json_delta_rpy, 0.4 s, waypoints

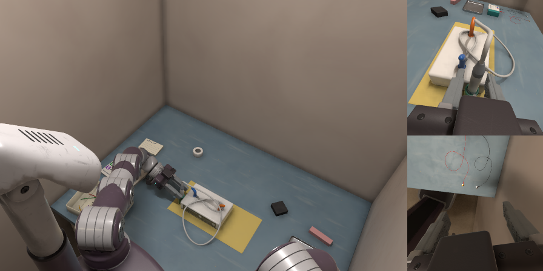R 403 -259 277, 0 0 -100, 59 -81 0, 94. L 463 376 80, 32 -85 -43, -94 -35 0, 38. Base. Camera -58 -302 1298, 47 51 -72, 77 -64 5

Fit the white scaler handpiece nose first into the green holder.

{"right": {"position": {"x": -0.2, "y": 0.1, "z": 0.3}, "rotation": {"roll": 0.1, "pitch": 0.0, "yaw": 0.0}}, "left": {"position": {"x": -3.9, "y": 11.1, "z": 5.1}, "rotation": {"roll": 0.2, "pitch": 0.0, "yaw": 0.0}}, "base": {"forward": 0.1, "left": 0.0, "turn_left": 0.0}}
